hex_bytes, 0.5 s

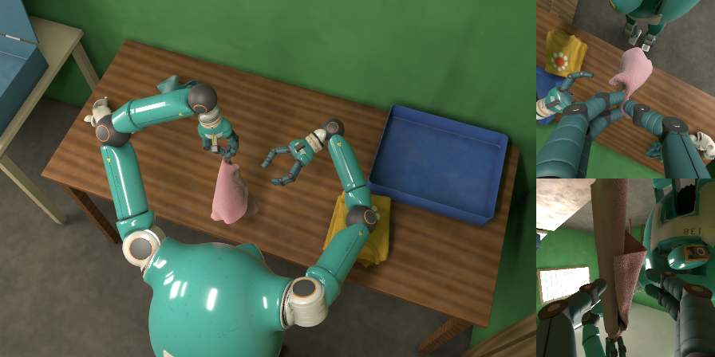R -40 1472 776, -83 26 -49, 51 1 -86, 49, tips 0 -34 145, 12 33 146, -12 33 147. L -167 1287 746, 12 99 -7, -99 12 -5, 0, tips 0 5 142, 12 -9 145, -12 -8 145. Base. Camera 1775, -3 89 46, 100 3 0

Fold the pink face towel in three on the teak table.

7B677E8956F47FB7B8AD68008257FE8007D88018007CD802800800800800800800FFF800800800800800800800800800800800800
